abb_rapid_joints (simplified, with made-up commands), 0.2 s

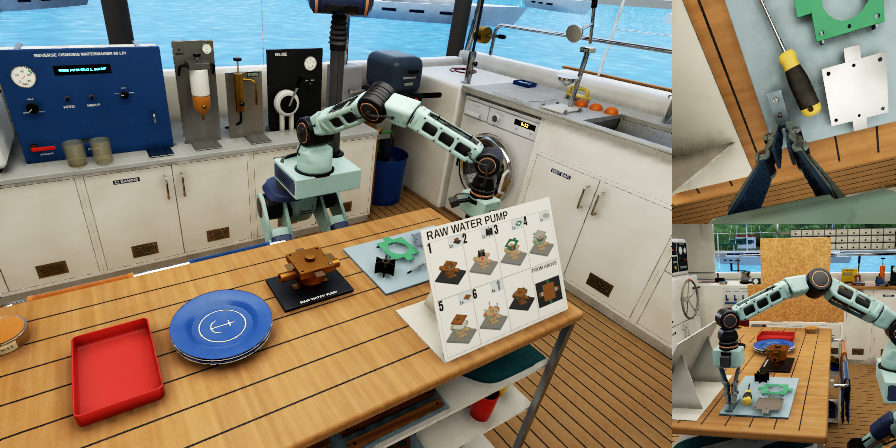R joints -4 56 33 63 -29 68 -55, 626 227 47, 0 1 -100, -100 0 0, 8. Torso joints 237. Base. Camera 1385 -662 745, -75 43 -50, 47 88 5
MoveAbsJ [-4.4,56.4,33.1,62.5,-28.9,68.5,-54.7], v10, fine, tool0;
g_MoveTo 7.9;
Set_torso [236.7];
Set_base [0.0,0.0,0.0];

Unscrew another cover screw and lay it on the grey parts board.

MoveAbsJ [-4.4,56.7,32.9,62.7,-29.0,68.1,-54.6], v30, fine, tool0;
g_MoveTo 0.0;
Set_base [-0.1,0.1,0.0];
